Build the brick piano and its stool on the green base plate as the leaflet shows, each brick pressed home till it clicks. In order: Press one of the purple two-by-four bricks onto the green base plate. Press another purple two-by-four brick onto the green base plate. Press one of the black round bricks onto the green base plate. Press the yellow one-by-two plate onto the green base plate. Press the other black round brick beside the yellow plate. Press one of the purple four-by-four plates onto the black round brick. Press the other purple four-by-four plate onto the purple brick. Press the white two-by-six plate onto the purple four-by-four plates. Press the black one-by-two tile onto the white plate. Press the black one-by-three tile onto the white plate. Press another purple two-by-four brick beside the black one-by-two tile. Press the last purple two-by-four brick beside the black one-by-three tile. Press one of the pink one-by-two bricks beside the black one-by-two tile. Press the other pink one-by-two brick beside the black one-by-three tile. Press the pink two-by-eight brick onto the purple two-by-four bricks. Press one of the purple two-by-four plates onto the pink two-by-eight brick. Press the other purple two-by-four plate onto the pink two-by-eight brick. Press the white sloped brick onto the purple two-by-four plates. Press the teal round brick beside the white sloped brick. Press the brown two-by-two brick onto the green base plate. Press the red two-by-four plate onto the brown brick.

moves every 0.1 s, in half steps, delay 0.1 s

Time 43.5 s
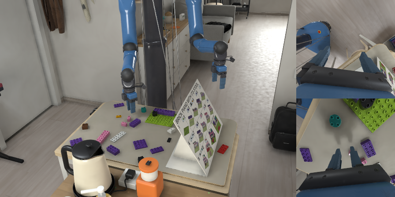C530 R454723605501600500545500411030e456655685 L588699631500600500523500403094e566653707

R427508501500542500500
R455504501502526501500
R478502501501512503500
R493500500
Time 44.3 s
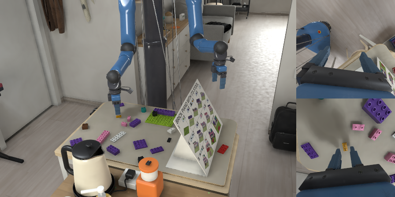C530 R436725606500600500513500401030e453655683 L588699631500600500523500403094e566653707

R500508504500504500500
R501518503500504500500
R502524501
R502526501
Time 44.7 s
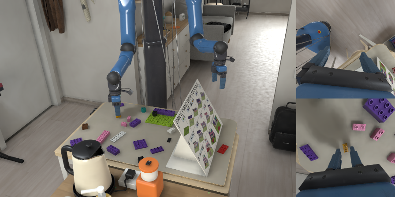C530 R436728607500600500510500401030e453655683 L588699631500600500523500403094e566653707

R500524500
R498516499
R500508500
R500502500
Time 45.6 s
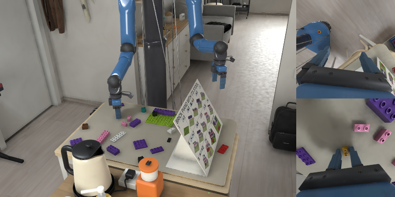C530 R437732606500600500510500401022e453654682 L588699631500600500523500403094e566653707

hold
hold
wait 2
R504476500
R512456500500502500500
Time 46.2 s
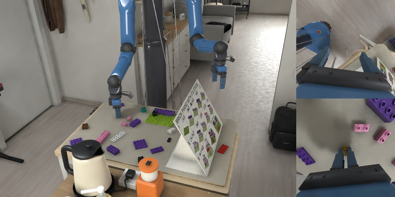C530 R437732606500600500510500401015e453654682 L588699631500600500523500403094e566653707

R534458497500508500500
R560472494500512500500
R591482489500518500500
R614488485501524498500
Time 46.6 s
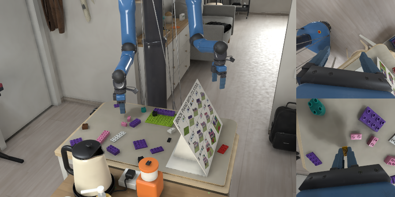C530 R446724605499600500503500400015e455655684 L588699631500600500523500403094e566653707

R627490483501528498500
R631492483499528497500
R633494484498528499500
R631494483498528499500
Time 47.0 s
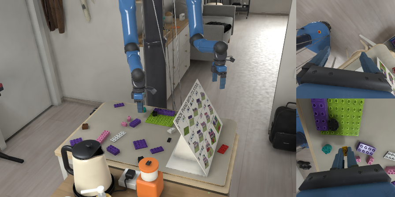C530 R474722602499600500483500401015e459654681 L588699631500600500523500403094e566653707

R619496485501524498500
R599502487501522498500
R566510491499516497500
R538516495499508497500
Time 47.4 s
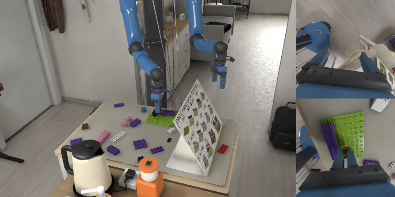C530 R498722599499600500466500406015e467651672 L588699631500600500523500403094e566653707

R514512499
R503502499
hold
hold
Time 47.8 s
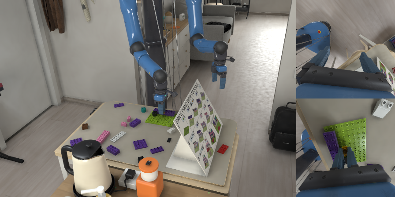C530 R501724598500600500464500407015e469651670 L588699631500600500523500403094e566653707

R500500500
hold
hold
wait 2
R500512500
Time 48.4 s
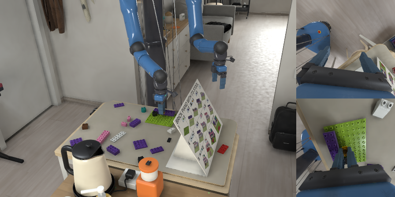C530 R501724598500600500464500407015e469651670 L588699631500600500523500403094e566653707

R499522497
R499522497
R500518500
R499516502
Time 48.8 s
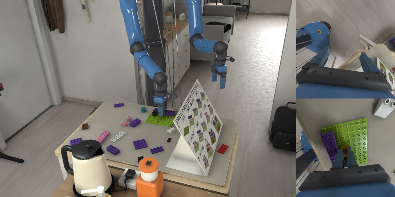C530 R501728598500600500464500407015e469650669 L588699631500600500523500403094e566653707

R499512502
R500506500
hold
hold
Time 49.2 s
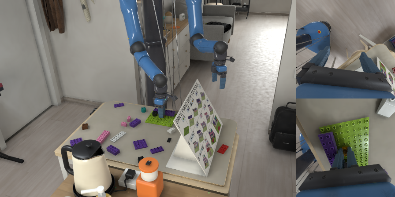C530 R501730598500600500464500407015e470650668 L588699631500600500523500403094e566653707

R500504500
hold
hold
R500502500500500500510
R500500500500500500506
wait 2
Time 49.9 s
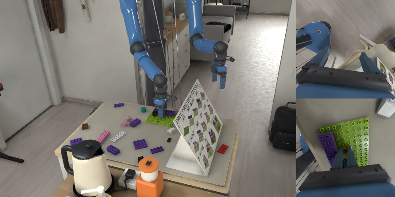C530 R501730598500600500464500407020e470650668 L588699631500600500523500403094e566653707

hold
hold
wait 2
R500486500
R500476500
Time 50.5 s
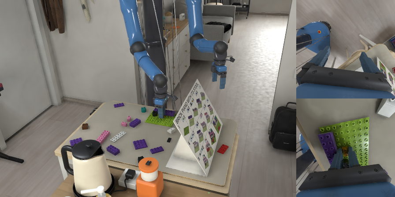C530 R501730598500600500464500407021e470650668 L588699631500600500523500403094e566653707

R500482500
hold
hold
R502500501500500500479
hold
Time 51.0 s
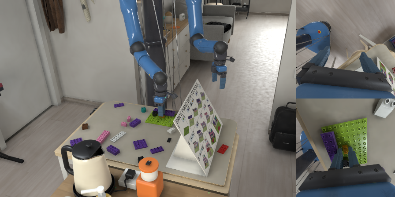C530 R501727598500600500464500407021e469650669 L588699631500600500523500403094e566653707

hold
hold
hold
hold
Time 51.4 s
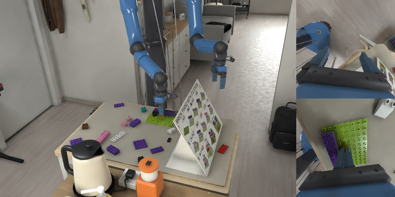C530 R501727598500600500464500407000e469650669 L588699631500600500523500403094e566653707

hold
hold
R500504500
R500510500
R500514500
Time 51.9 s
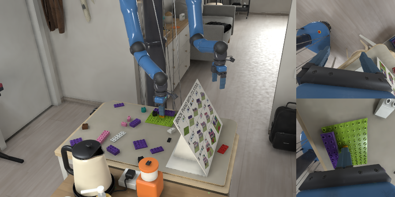C530 R501728598500600500464500407000e469650669 L588699631500600500523500403094e566653707

R500516500
R499518502
R499520502
hold
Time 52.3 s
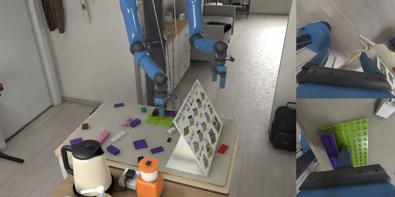C530 R501729598500600499464499407000e470650668 L588699631500600499523499403094e566653707

hold
R499510502 L494502513
R499498502 L487500534
R492478505500496500500 L482500550500502500500
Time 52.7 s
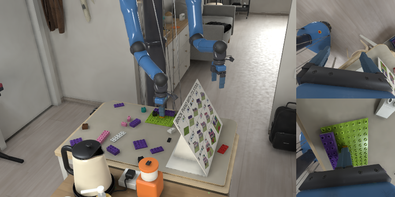C530 R501729598500600500464500407000e470650669 L587699634500600500523500403094e566654708

R482458510500488500500 L481498559
R455454524500474500500 L483498551
R428458538500458500500 L488500535
R407460549500444500500 L494500517
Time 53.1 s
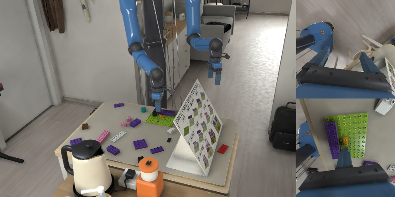C530 R495721602500600500478500403000e466652674 L583699644500600499522499402094e563655719

R394460553500434500500
R390460555502430501500
R389458557501430503500
R386458557501430503500
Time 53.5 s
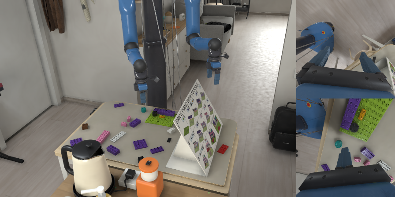C530 R472712613501600500526500404000e458655690 L583699645500600499522499402094e562656721

R387458560502432501500
R390460558502434501500
R399464551499438502500
R425472539501452503500
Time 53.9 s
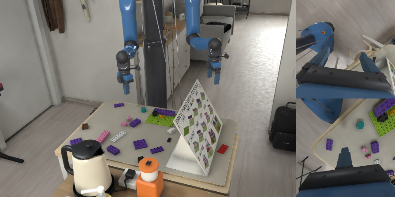C530 R448703626501600500570499428000e457656703 L583699645500600499522499402094e562656721

R452482525501470503500
R475492511501484503500
hold
hold
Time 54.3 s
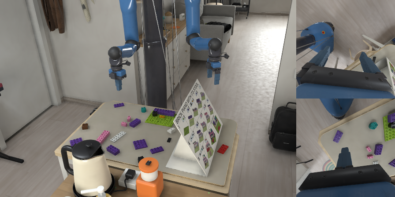C530 R439699630500600500583500444000e459655707 L583699645500600500522500402094e562656721

hold
B501500501
B504499507
R500498500 B510498520
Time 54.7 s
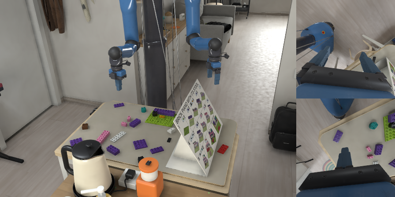C530 R439699630500600500583500444000e459655706 L583699645500600499522499403094e562656721

B517497535
B523497548
B528497558
B532496566
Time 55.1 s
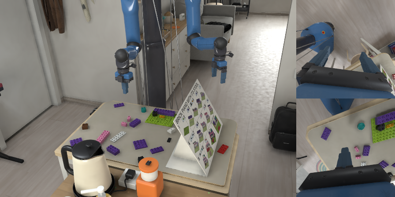C530 R452699615500600499589500454000e462655695 L594699648500600499534499406094e564656720

B533496570
B533496571
B533496569
B531496565
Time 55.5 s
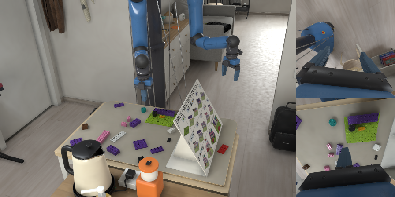C530 R482699592500600500597500474000e474655673 L613699654500600500553500415094e568656719

B527497558
B521497547
B516498535
B509499521
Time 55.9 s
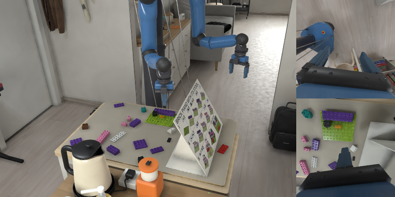C530 R507699579499600500600501490000e487655657 L626700662500600500566500425094e571656719

R495498504
hold
hold
hold
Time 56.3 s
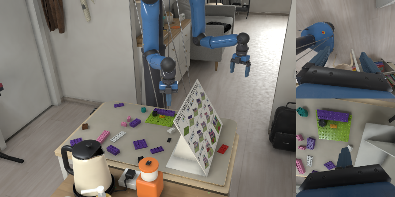C530 R511699579500600500600500493000e490655654 L628699664500600500568499427094e572656719

hold
hold
hold
hold
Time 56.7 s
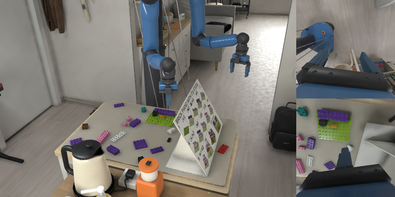C530 R511699578500600500600500493000e490655654 L628699663500600500568500427094e572656719

hold
hold
R500506500 L500506500
R500520500e500518500 L500520500e500518500
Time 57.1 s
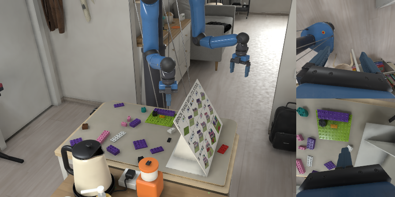C530 R511699579500600500600500493000e490655654 L628699664501600500568499427094e572656719

R500534500e500536500 L500534500e500536500
R500546500e500544500 L500546500e500544500
R500550500e499542502 L500550500e500542500
R500546500e500540500 L500546500e500542500
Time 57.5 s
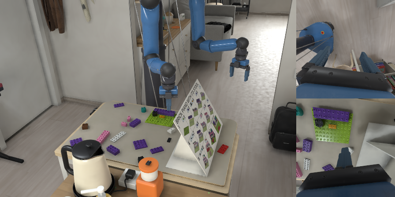C530 R511708578500600500600500493000e490662655 L628708664500600500568500427094e572662719

R500540500e500540500 L500540500e500540500
R500538500e500540500 L500538500e500540500
R500536500e500540500 L500536500e500540500
R500528500e501540498 L500528500e501540498
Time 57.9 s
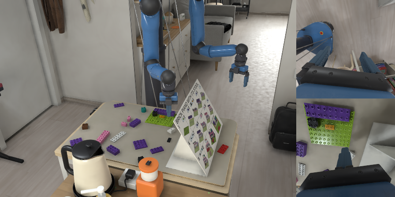C530 R511717579500600500600500493000e490670655 L628717664500600500568500427094e571671719

R500514500e501528498 L500514500e501528498
hold
hold
hold
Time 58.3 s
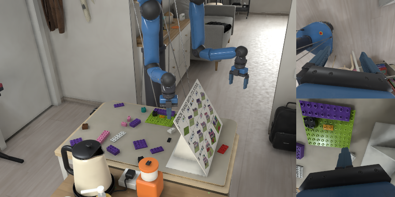C530 R511720578500600500600500493000e490676654 L628720664500600500568499427094e572677719

hold
R488502474500496500540
R473504444500492500540
R459506417500488500540
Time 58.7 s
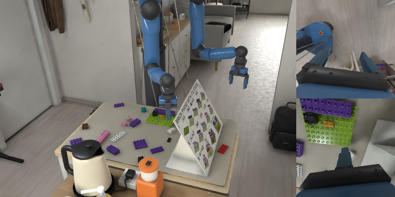C530 R509720575500600499600500495000e490676653 L628720664500600500568499427094e572676719

R448506396500484500540
R443504386500484500540
R442504383500484500534
R442504383499482502500
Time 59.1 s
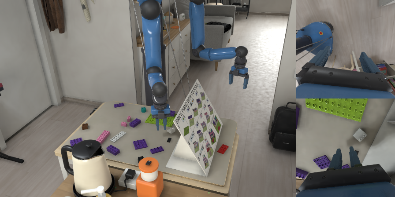C530 R497722552501600500600499506033e493676634 L628720664500600500568500427094e572676719

R442504383499482502500
R442506383499482502500
R444506384497482501500
R446504388497484501500
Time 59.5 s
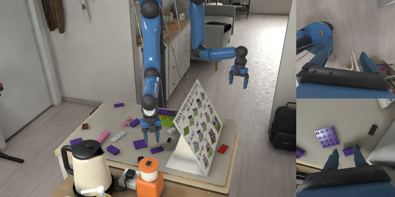C530 R485723527500600501598500520046e490669609 L628720664500600500568499427094e572676719

R450504397499486502500 L500500500
R462506423499488502500
R476506451498492499500
R491504476
